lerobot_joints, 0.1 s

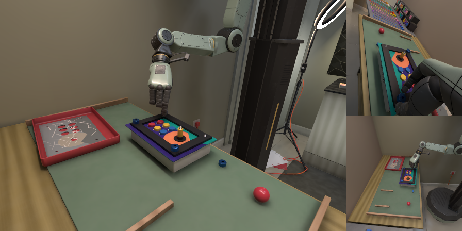R joints -14 3 93 32 -77 -60, 493 220 895, 0 0 -100, 31 95 0, 13, tips 19 33 149, 20 80 150, 8 52 89, -13 48 80. Torso joints 813. Base. Camera 647 860 1166, -26 -87 -41, -96 27 3
{"j1.pos": -13.9, "j2.pos": 3.3, "j3.pos": 93.1, "j4.pos": 31.7, "j5.pos": -76.8, "j6.pos": -60.3, "grip.pos": 12, "thumb_x.pos": 19.0, "thumb_y.pos": 33.3, "thumb_z.pos": 148.6, "index_x.pos": 20.4, "index_y.pos": 79.5, "index_z.pos": 150.4, "middle_x.pos": 7.9, "middle_y.pos": 51.8, "middle_z.pos": 89.3, "ring_x.pos": -13.4, "ring_y.pos": 48.3, "ring_z.pos": 79.6, "t1.pos": 812.9, "forward.pos": 0.0, "left.pos": 0.0, "turn_left.pos": 0.0}

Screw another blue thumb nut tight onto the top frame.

{"j1.pos": -12.8, "j2.pos": 9.3, "j3.pos": 85.8, "j4.pos": 35.9, "j5.pos": -87.2, "j6.pos": -77.0, "grip.pos": 12, "thumb_x.pos": 19.1, "thumb_y.pos": 33.1, "thumb_z.pos": 148.7, "index_x.pos": 20.3, "index_y.pos": 79.3, "index_z.pos": 150.4, "middle_x.pos": 8.4, "middle_y.pos": 52.0, "middle_z.pos": 88.7, "ring_x.pos": -13.4, "ring_y.pos": 48.3, "ring_z.pos": 79.7, "t1.pos": 812.9, "forward.pos": -0.2, "left.pos": 0.0, "turn_left.pos": 0.0}
